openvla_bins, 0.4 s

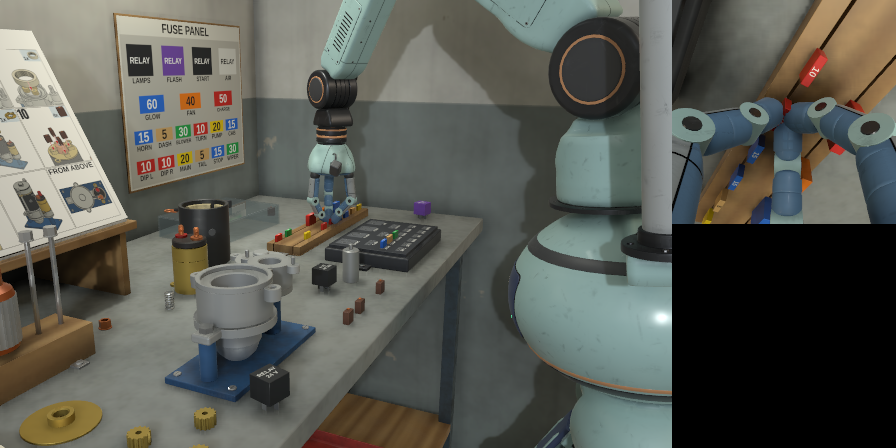R -11 -14 1209, -1 97 26, -91 -12 40, 0, tips 0 -9 145, 5 6 144, -5 6 143. Base. Camera 329, 0 -97 -26

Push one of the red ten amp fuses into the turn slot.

150 104 102 128 128 128 77 128 128 128 128 128 128 128 128 128 128 128 128
